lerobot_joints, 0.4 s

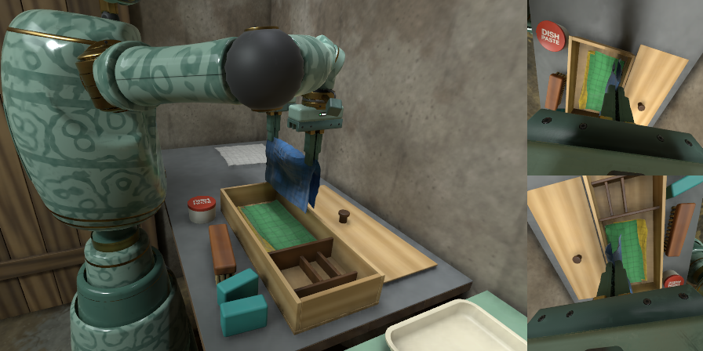R joints 111 64 -99 113 132 -110 -7, 439 -316 1035, 0 0 -100, -100 -1 0, 3. L joints 94 -10 -79 72 127 -125 37, 439 -120 1036, 0 0 -100, 100 3 0, 3. Torso joints 327. Base. Camera 69 -850 1263, 39 83 -39, 91 -41 3
{"right_j1.pos": 110.9, "right_j2.pos": 64.1, "right_j3.pos": -99.4, "right_j4.pos": 112.8, "right_j5.pos": 131.6, "right_j6.pos": -109.6, "right_j7.pos": -7.1, "right_grip.pos": 2, "left_j1.pos": 94.4, "left_j2.pos": -10.1, "left_j3.pos": -78.7, "left_j4.pos": 72.4, "left_j5.pos": 127.1, "left_j6.pos": -124.6, "left_j7.pos": 36.8, "left_grip.pos": 2, "t1.pos": 327.0, "forward.pos": 0.0, "left.pos": 0.0, "turn_left.pos": 0.0}

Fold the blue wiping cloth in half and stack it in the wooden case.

{"right_j1.pos": 110.9, "right_j2.pos": 64.0, "right_j3.pos": -99.5, "right_j4.pos": 112.8, "right_j5.pos": 131.7, "right_j6.pos": -109.7, "right_j7.pos": -7.0, "right_grip.pos": 5, "left_j1.pos": 94.3, "left_j2.pos": -10.0, "left_j3.pos": -78.7, "left_j4.pos": 72.5, "left_j5.pos": 127.0, "left_j6.pos": -124.6, "left_j7.pos": 36.7, "left_grip.pos": 5, "t1.pos": 327.0, "forward.pos": -0.1, "left.pos": -0.3, "turn_left.pos": -0.8}
